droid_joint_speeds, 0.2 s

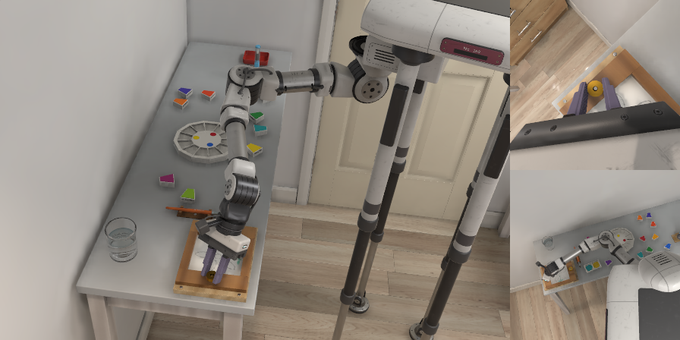R joints -36 93 -101 88 -108 61 51, 369 655 51, 9 45 -89, 98 -19 0, 26. Torso joints 666. Base. Camera -74 1442 1099, 32 -71 -63, -89 -44 5

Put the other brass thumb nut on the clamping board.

[0.00, 0.00, 0.00, 0.01, 0.00, 0.00, 0.01, 0.62, 0.000, 0.000, 0.000, 0.00]
